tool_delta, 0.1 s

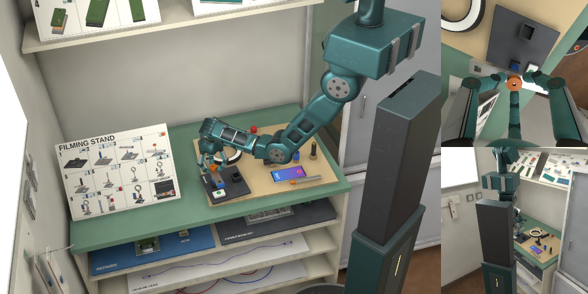R -117 1244 1394, 0 100 -1, 15 -1 -99, 35, tips 0 -26 153, 22 13 152, -22 13 153. Base. Camera 1375, -4 64 77, 100 7 0

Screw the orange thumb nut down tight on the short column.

R500500501500500448499t500501500i499500500m500500500 B500500500
